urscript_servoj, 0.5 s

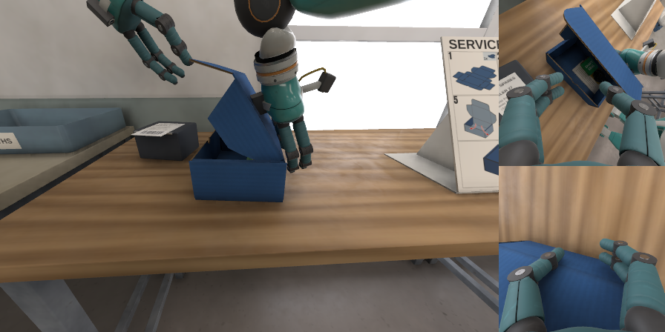R joints 105 41 -83 97 69 -92 -107, 538 -87 61, 28 -27 -92, -95 -18 -24, 53, tips 0 -35 145, 12 34 147, -12 34 147. L joints 114 71 -88 88 -46 54 -108, 591 122 213, 14 -64 -76, -75 -57 34, 53, tips 0 35 145, 12 -35 147, -12 -35 146. Torso joints 417. Base. Head -1 26. Camera 193 -1 200, 90 -1 -44, -2 -100 0
servoj([1.8326, 0.7071, -1.4491, 1.6978, 1.2003, -1.6101, -1.8757]) # right
rq_move(149) # right
set_thumb([0.000, -0.035, 0.145]) # right
set_index([0.012, 0.034, 0.147]) # right
set_middle([-0.012, 0.034, 0.147]) # right
servoj([1.9907, 1.2409, -1.5414, 1.5328, -0.8103, 0.9341, -1.8763]) # left
rq_move(147) # left
set_thumb([0.000, 0.035, 0.145]) # left
set_index([0.012, -0.035, 0.147]) # left
set_middle([-0.012, -0.035, 0.146]) # left
set_torso([0.417])
set_base([0.000, 0.000, 0.0000])
set_head([-0.0165, 0.4515])

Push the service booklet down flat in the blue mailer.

servoj([1.8379, 0.7100, -1.4468, 1.7019, 1.2024, -1.6137, -1.8758]) # right
set_thumb([0.000, -0.036, 0.145]) # right
set_index([0.012, 0.035, 0.147]) # right
servoj([2.3297, 1.0095, -1.7628, 1.3963, -0.8785, 1.1873, -1.1834]) # left
rq_move(146) # left
set_thumb([0.000, 0.036, 0.145]) # left
set_middle([-0.012, -0.034, 0.147]) # left
set_torso([0.416])
